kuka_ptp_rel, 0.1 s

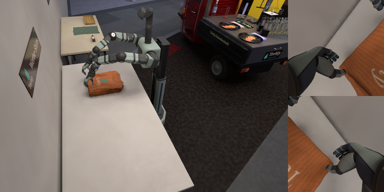R joints 109 3 42 58 42 -14 -25, 661 -90 132, -14 0 -99, 99 1 -14, 40, tips 13 13 104, 18 65 106, 3 66 105, -11 65 102. L joints 110 5 42 60 42 -14 -23, 657 104 133, -16 -1 -99, -99 -1 16, 39, tips 12 -13 104, 18 -65 105, 4 -65 105, -11 -66 102. Torso joints 745. Base. Camera 602 1462 1196, -25 -69 -68, -95 31 5

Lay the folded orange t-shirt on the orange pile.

R: PTP_REL {A1 2.48, A2 1.23, A3 0.67, A4 3.28, A5 0.97, A6 0.24, A7 0.69}
R: GRIP(44.0)
R: SET_thumb({thumb_x 0.1, thumb_y -2.0, thumb_z 0.0})
R: SET_index({index_x 0.0, index_y 2.0, index_z 0.0})
R: SET_middle({middle_x 0.0, middle_y 1.9, middle_z 0.0})
R: SET_ring({ring_x 0.0, ring_y 2.1, ring_z -0.3})
L: PTP_REL {A1 2.46, A2 1.23, A3 0.65, A4 3.16, A5 1.08, A6 0.16, A7 0.65}
L: GRIP(43.6)
L: SET_thumb({thumb_x 0.0, thumb_y 2.0, thumb_z 0.0})
L: SET_index({index_x 0.3, index_y -1.6, index_z 0.0})
L: SET_middle({middle_x 0.3, middle_y -2.1, middle_z 0.0})
L: SET_ring({ring_x 0.0, ring_y -2.0, ring_z 0.0})
